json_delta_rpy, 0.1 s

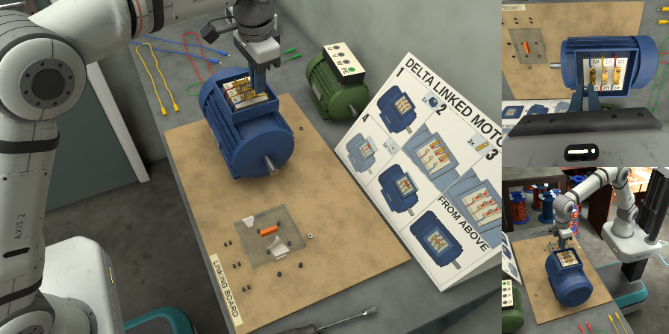R 601 256 262, 0 1 -100, -6 100 1, 9. Base. Camera 374 -309 754, 21 59 -78, 92 -39 -5

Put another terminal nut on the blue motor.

{"arm": {"position": {"x": -0.3, "y": 4.3, "z": -2.0}, "rotation": {"roll": 0.1, "pitch": 0.0, "yaw": 1.0}, "grip": 0.00}}
